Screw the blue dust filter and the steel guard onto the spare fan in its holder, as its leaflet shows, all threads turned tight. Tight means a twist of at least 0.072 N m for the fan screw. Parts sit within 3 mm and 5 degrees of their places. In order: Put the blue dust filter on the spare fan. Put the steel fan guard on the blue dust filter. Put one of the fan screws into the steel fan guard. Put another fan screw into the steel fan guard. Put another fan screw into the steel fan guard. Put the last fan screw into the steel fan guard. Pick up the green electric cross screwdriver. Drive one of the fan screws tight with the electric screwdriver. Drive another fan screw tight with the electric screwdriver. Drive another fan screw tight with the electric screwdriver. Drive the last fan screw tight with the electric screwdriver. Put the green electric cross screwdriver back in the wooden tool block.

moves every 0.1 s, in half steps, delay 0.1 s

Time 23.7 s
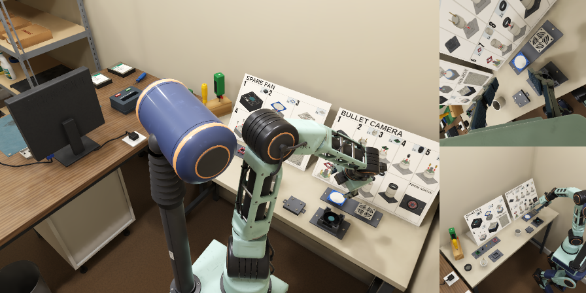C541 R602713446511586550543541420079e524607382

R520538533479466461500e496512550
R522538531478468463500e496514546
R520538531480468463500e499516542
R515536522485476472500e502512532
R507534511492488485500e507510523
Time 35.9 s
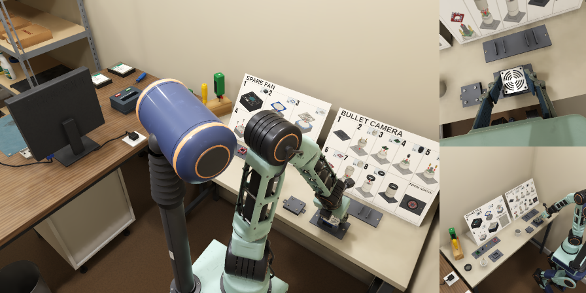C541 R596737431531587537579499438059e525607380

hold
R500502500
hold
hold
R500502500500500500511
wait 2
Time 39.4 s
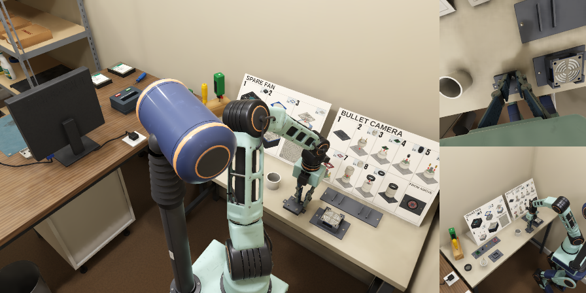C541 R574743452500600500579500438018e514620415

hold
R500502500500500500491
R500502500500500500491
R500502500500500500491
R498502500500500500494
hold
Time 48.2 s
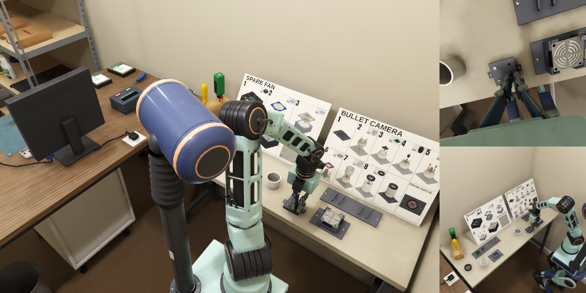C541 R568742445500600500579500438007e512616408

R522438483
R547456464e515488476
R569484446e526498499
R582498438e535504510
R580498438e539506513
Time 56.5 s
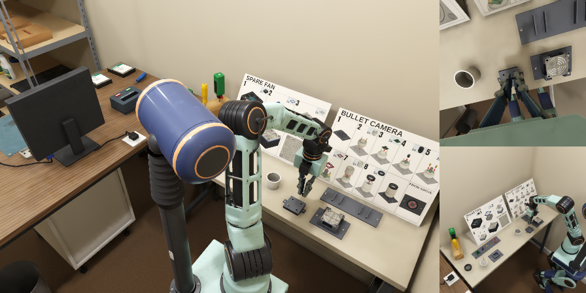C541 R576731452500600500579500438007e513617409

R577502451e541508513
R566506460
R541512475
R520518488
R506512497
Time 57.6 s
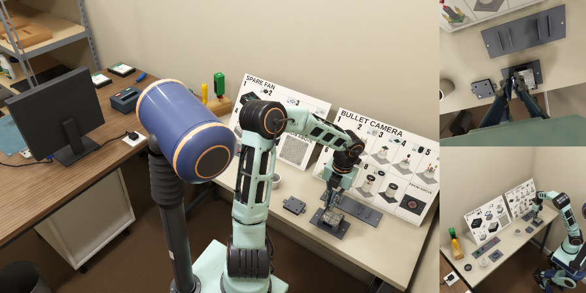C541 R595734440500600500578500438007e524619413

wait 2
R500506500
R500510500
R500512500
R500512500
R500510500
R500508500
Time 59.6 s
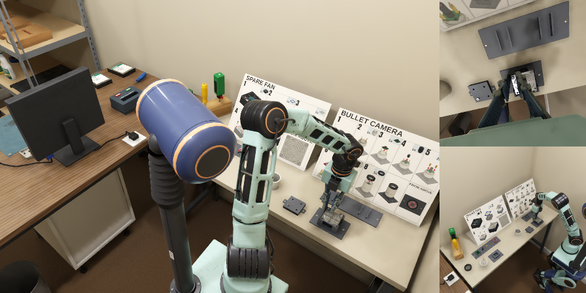C541 R595737440500600500578500438017e525620415

R460478511
R431492522
R418500526e452486478
R414504525e452488480
R412506527e457488476
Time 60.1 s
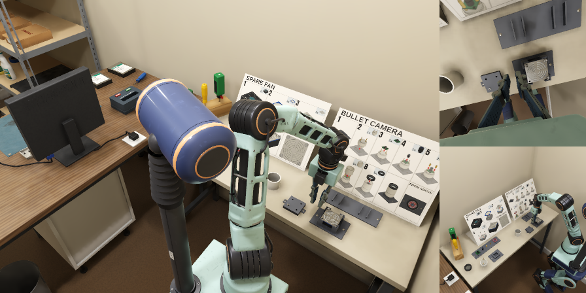C541 R582733444500600500578500438017e517616409

R414506525e463490477
R431516520e473496489
R452524514e484502502
R475526507e493506511
R492522503e500508514
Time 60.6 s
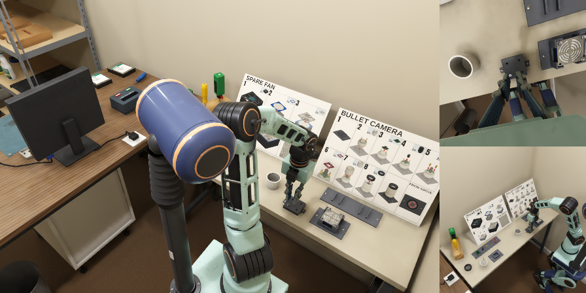C541 R562737450501600500578499438017e507614405

R500514502e503504510
R500504500e502500502
hold
hold
hold
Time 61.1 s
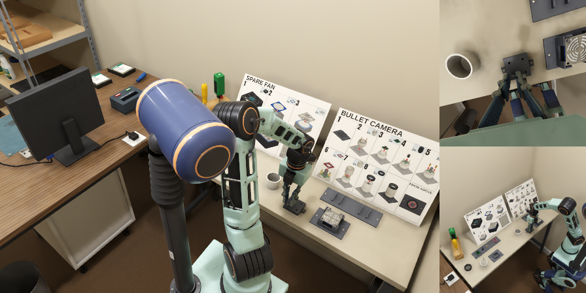C541 R561740450500600500578500438017e507615407

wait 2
R502510500
R502520500
R500520500
R500514500
hold
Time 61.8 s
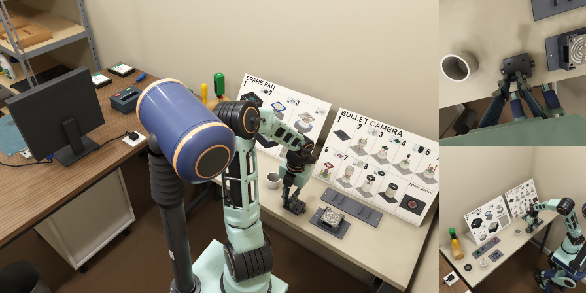C541 R561743450500600499578500438017e508617409

hold
R500504502502500500492
R500504502502500500492
R500504502500500500492
hold
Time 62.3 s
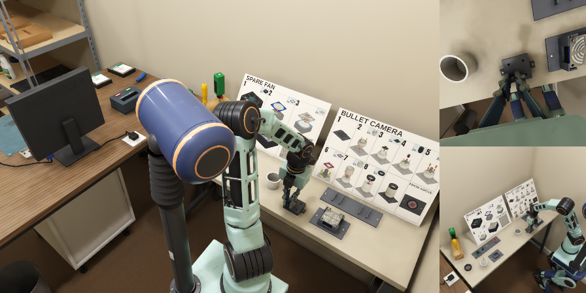C541 R561744450500600500578500438008e508617409

R498502500500500500497
hold
hold
hold
hold
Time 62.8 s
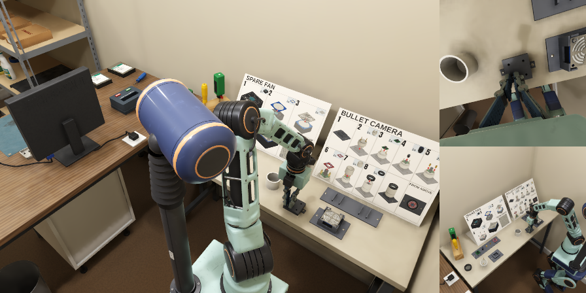C541 R561744450500600500578500438008e508617409

hold
R498486500
R500470500
R506448497
R518438488e501480460
R540454467e514486470
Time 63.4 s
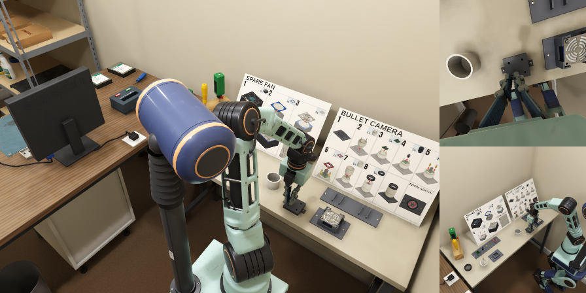C541 R562737450500600500578500438008e508614405

R563480451e528494487
R576494443e532498498
R576498443e533502506
R572500445e533504510
R563504451
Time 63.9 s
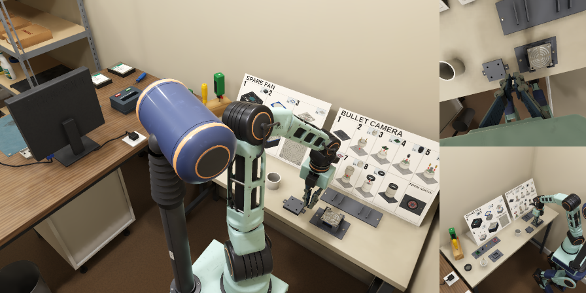C541 R576731439500600500578500438008e515612401

R540514469
R518520486
hold
R500504500
hold
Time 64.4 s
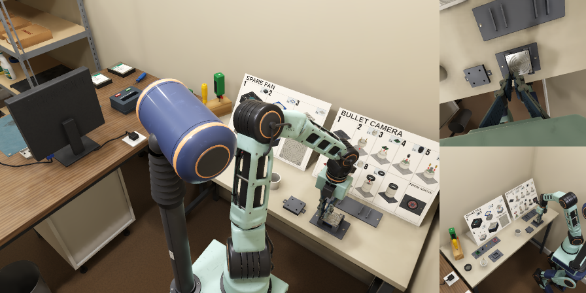C541 R588734430500600500578500438008e520614404

hold
hold
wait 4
R500504500
R500510500
R500512500
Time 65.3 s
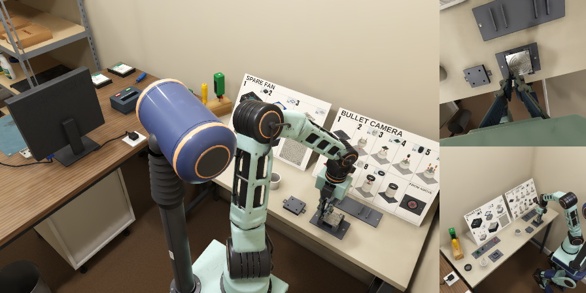C541 R587734430500600500578500438008e520614404

R502510500
R502510500
R500508500
R500504500
R500502500
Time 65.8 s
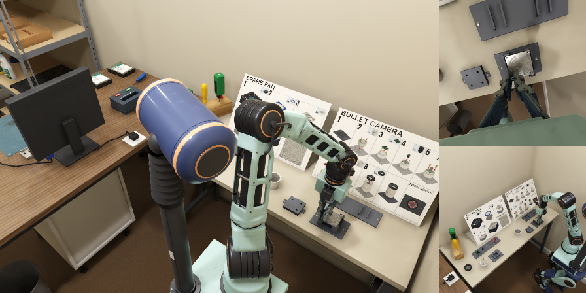C541 R588737430500600500578500438008e521615406

hold
hold
R500500500500500500509
hold
hold
hold
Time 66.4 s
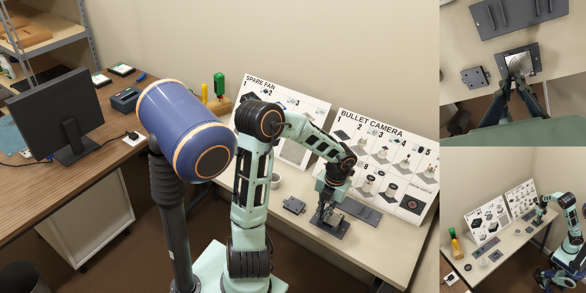C541 R588737430500600500578500438016e521615406

R500492502
R500476502
R500456500
R500438498
R498438498e486484464
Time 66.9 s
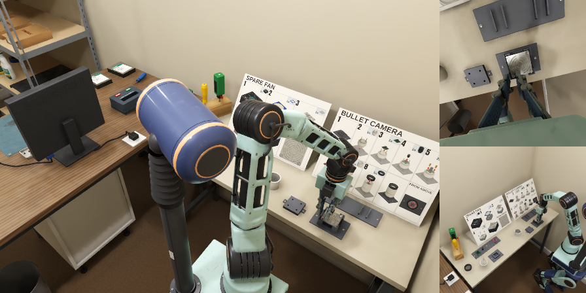C541 R588732430500600500578500438017e520613402

R500450500e489490474
R500470500
R500488500
hold
hold
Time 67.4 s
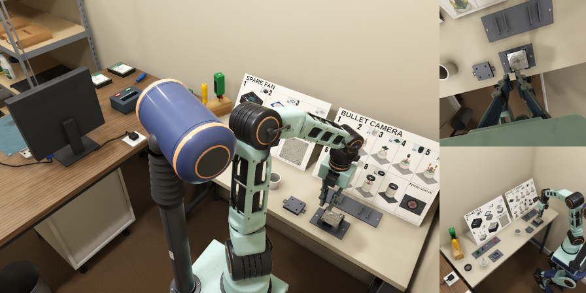C541 R588721430500600500578500438017e518610395

R500500500
hold
B500503500
B501506500
B501509500
B501512500
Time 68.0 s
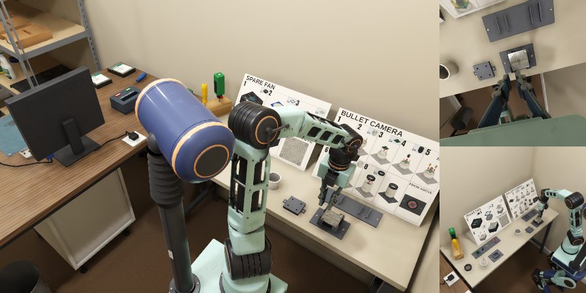C541 R587721431500600500578500438017e517610396

B501515500
B502518500
B503521500
B503524500
B502525500
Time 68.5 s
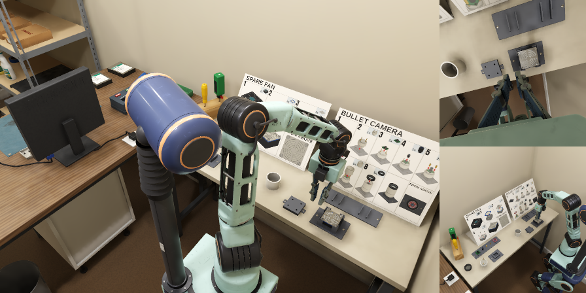C541 R580721437500600500578500438017e510610402

B502527499
B503530499
B504532500
B504533500
B504535500
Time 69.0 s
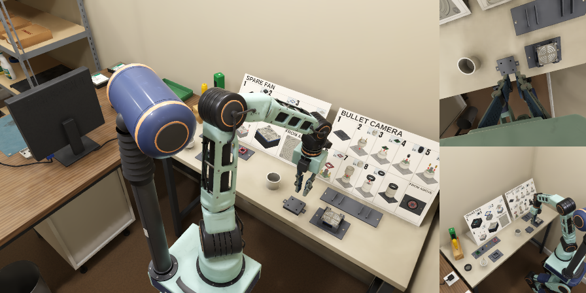C541 R568721447500600500578500438017e498610412

B503536500
B503537500
B504538500
B504539500
B504539499
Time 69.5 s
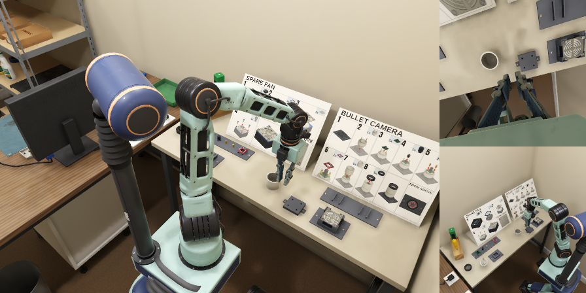C541 R555721459500600500578500438017e483610426

B504539499
B504538500
B504538500
B504537500
B504537500
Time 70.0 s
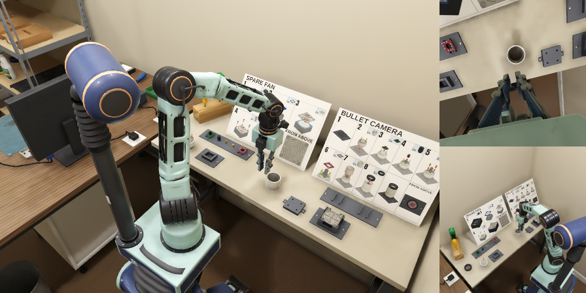C541 R538721473500600500578500438017e467610440

B504536500
B504534500
B503532499
B503530499
B503528500
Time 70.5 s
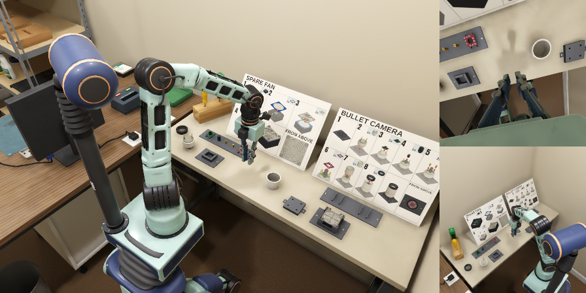C541 R524721487500600500578500438017e452610453

B503526500
B502524500
B502521500
B502519500
B502516500
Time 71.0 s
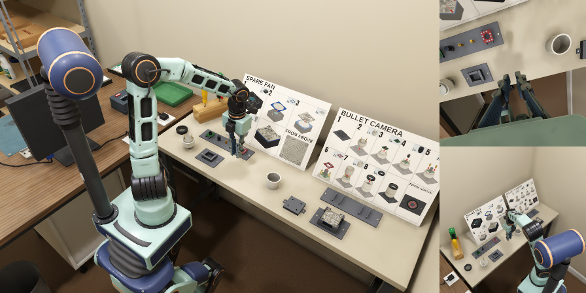C541 R512721497500600500578500438017e442610462

B501513500
B501509500
B501507500
hold
hold
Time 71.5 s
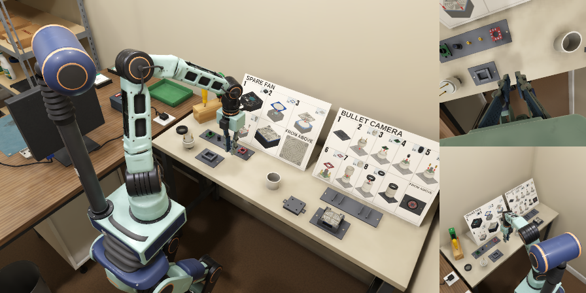C541 R507721501500600500578500438017e437610467

hold
hold
hold
R496492520502502498503
R489484541505504495508
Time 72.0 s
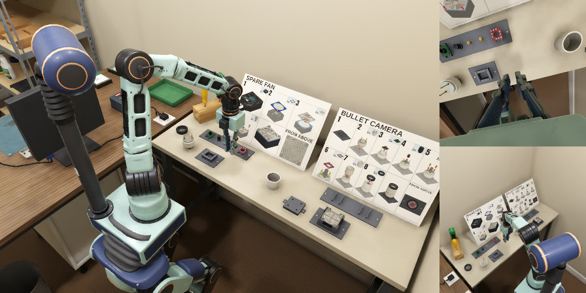C541 R507720502500600500578500437017e437610467

R482476564505506493500
R480470582507510491506
R476466594509510489500
R474464593509510489505e470506514
R474464593509510491500e469510522
